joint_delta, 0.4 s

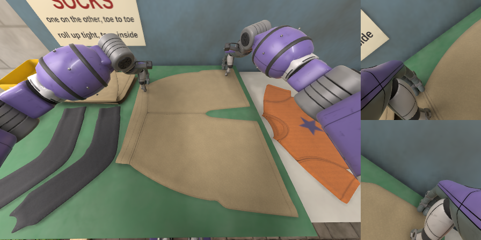R joints 107 28 -65 50 55 -58 22, 750 -234 836, 0 0 -100, 100 0 0, 36, tips 15 21 124, 21 72 125, 4 72 125, -12 72 122. L joints 99 40 -66 95 44 -74 52, 631 159 837, 0 0 -100, -100 0 0, 35, tips 15 -22 124, 21 -73 126, 4 -72 125, -12 -73 122. Torso joints 328. Base. Head 0 55. Camera 185 0 1197, 57 0 -82, 0 -100 0

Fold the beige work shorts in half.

R499500500500500501500464t503532491i500483496m500490497r500494500 L498500499500499501501469t502477494i499513497m500506499r500506500
